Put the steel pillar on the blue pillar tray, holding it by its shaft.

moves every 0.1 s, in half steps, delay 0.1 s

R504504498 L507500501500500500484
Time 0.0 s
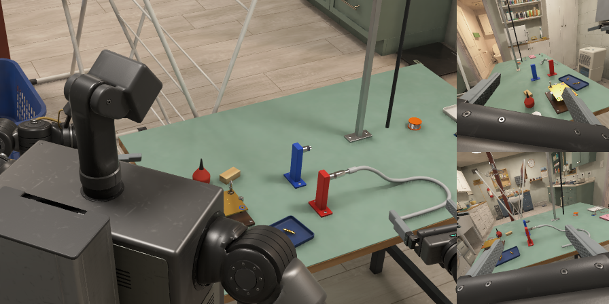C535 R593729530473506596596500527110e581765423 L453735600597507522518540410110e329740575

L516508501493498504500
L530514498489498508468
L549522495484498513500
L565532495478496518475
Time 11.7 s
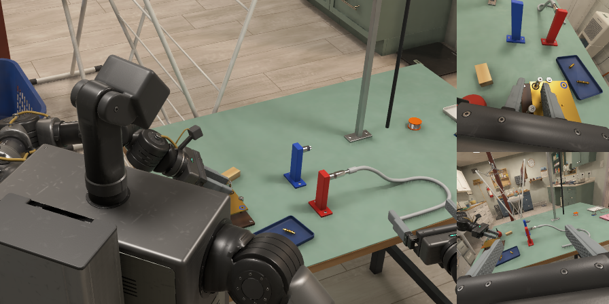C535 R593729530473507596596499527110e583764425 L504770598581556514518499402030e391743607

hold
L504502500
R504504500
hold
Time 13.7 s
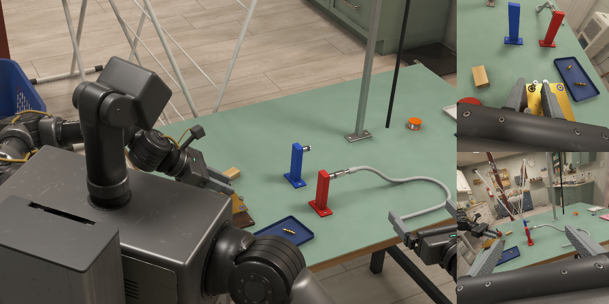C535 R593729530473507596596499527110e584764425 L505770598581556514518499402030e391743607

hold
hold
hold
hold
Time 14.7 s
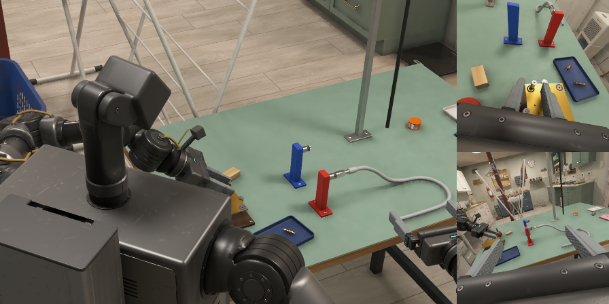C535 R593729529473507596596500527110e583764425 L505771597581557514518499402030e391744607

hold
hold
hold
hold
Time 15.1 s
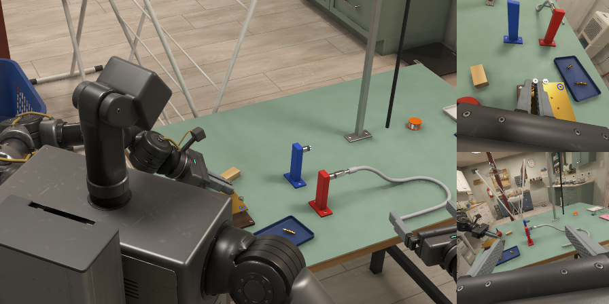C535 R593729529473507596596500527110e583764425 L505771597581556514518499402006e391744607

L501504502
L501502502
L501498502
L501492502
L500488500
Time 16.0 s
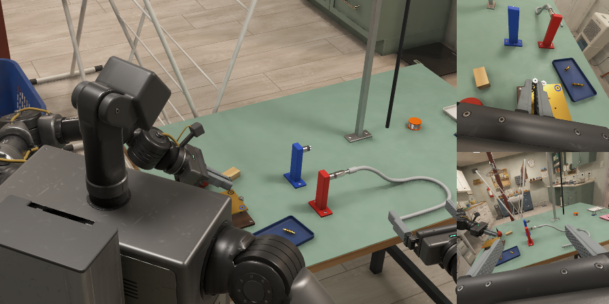C535 R593729530473507596596499527110e583764425 L505768597581556514518499402006e391741608

hold
hold
L504498500490490498500
L506490499479480495500
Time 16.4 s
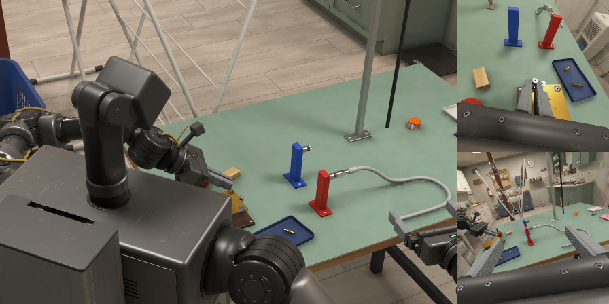C535 R593729530473507596596500527110e583764425 L505767597581556515520497402006e392741608

L510486497468468490500
L513488495457458487500
L519490490450450486500
L525490487444446484500
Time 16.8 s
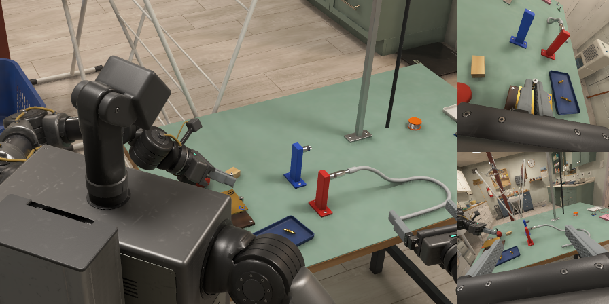C535 R593729530473507596596499527110e583764425 L507764596581555522544468416006e396741608

L528494481443444482500
L532498479442442483500
L534500475442442483500
L539502475442442483500e600428506
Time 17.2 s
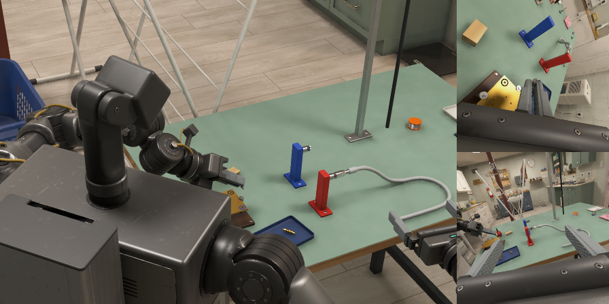C535 R593729530473507596596500527110e583764425 L513762591577556531564434460006e411737608

L540506472442442483500e605390506
L540510472442444483500e606360496
L537514472441444482500e606352483
L536518474439442482500e608358466
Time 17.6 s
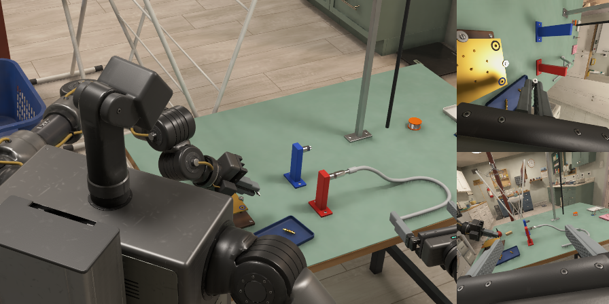C535 R594730529473506596596500527110e584764425 L521763584571560537559421516006e431716608

L536518474440444484500e605372451
L537520472440444484500e595412448
L535522468440442484500e580442449
L536524470441442482500e567468456
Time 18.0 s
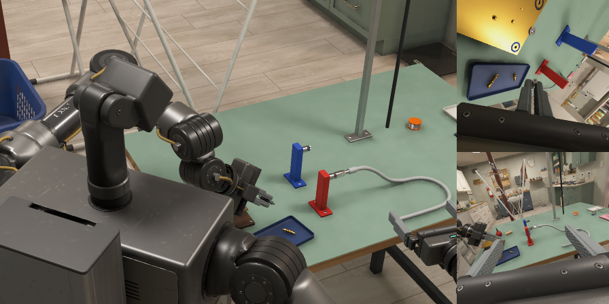C535 R594730530473507596596500527110e584764425 L527766577563568537533433566006e447700600

L533526472441442482500e554494465
L529530473441444482500e539514475
L525534475441444482500
L524534481443446482500
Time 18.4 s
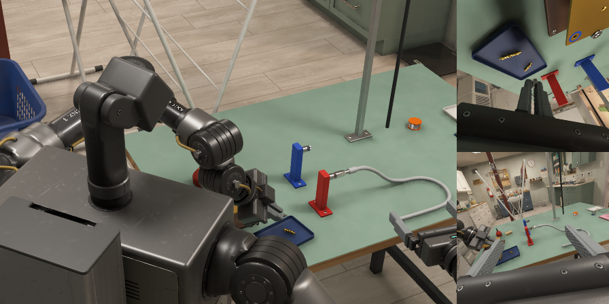C535 R594730529473507596596500527110e584764425 L533772571558575532492466594006e454705596

L518532486449450484500
L511530490457458487500
L506526495470472491500
L506524499481484494500
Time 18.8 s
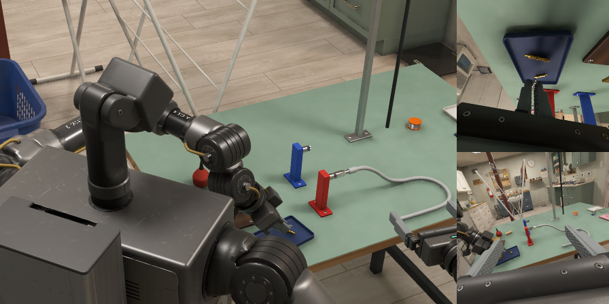C535 R594729529473507596596500527110e584764425 L535777569557578526462497592006e454713596

hold
L503508501
L501504502500500500500
hold
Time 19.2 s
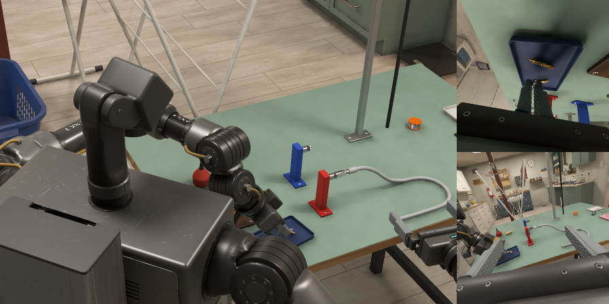C535 R594729529473507596596500527110e584764425 L535778568557578525459500591006e453715596

L502508504
L504518503
L504530503
L503528501
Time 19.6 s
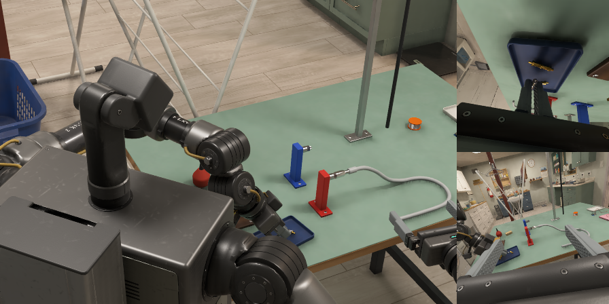C535 R594729529473507596596500527110e584764425 L535781569557579525459500591006e453717596

L502520504
L502512504
hold
hold
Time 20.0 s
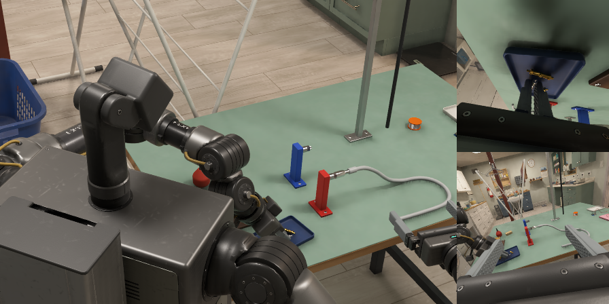C535 R594729529473507596596500527110e584764425 L535783569557578525459501591006e453719596

hold
L501504502500500500510
L501504502500500500509
L504504503
L504504503
hold
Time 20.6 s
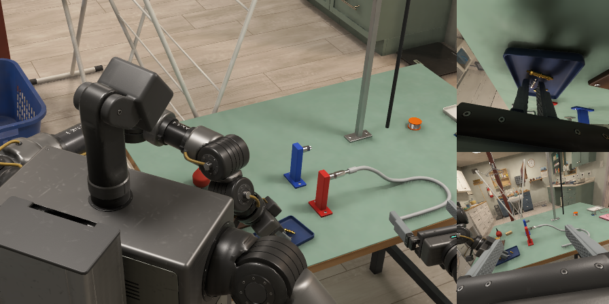C535 R594729529473507596596500527110e584764425 L535783569557578525459500591015e453719596

hold
L502496504
L502484504e512468496
L501466502e513454495
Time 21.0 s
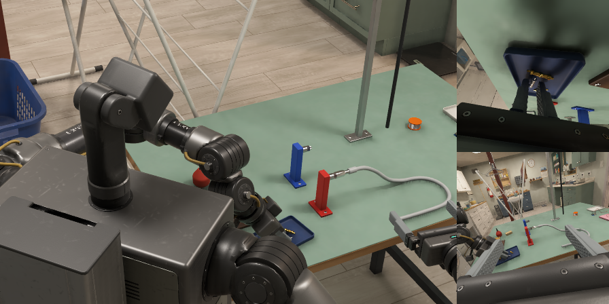C535 R594730530473507596596500527110e584764425 L535782569557578525459500591015e453718596

L497450499e512442493
L491432496500500500540e510416493
L481422494500500500540e508384489
L475424491498500501540e502372486
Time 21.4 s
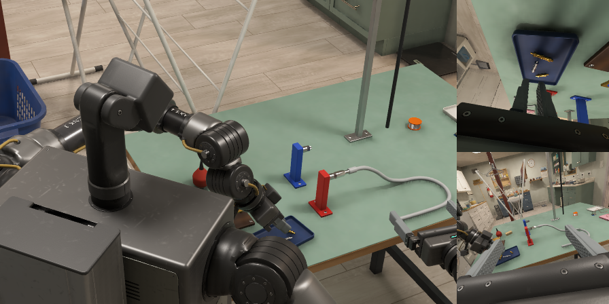C535 R594729530473507596596500527110e584764425 L534770568557578525459500591015e453703596

L474440489498500501540e500392482
L481462494498500501539
L490486498
hold
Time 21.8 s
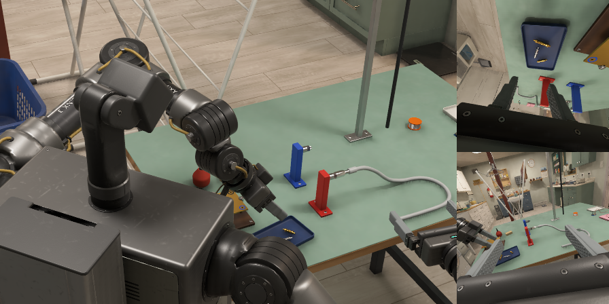C535 R594729529473507596596500527110e584764425 L528758566557578525459501591067e451691596

L504504503
hold
hold
hold
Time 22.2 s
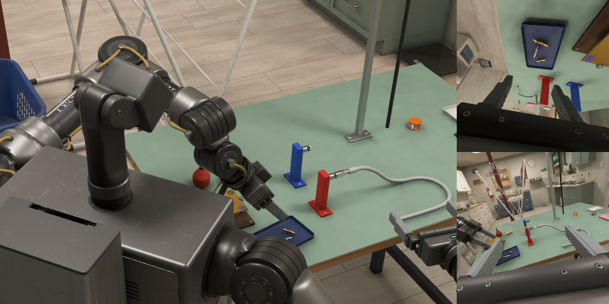C535 R594730529473507596596500527110e584764425 L528758566557578525459501591070e451691596

hold
hold
hold
hold
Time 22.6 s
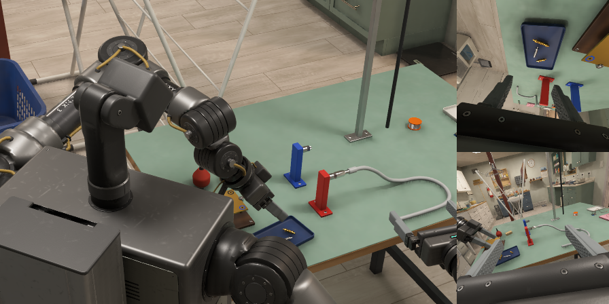C535 R594730529473507596596500527110e584764425 L528758566557578525459501591070e451691596

hold
hold
hold
hold
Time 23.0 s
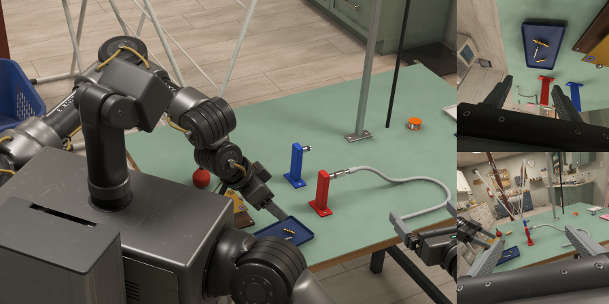C535 R594729529473507596596500527110e584764425 L528758566557578524459501591070e451691596

done
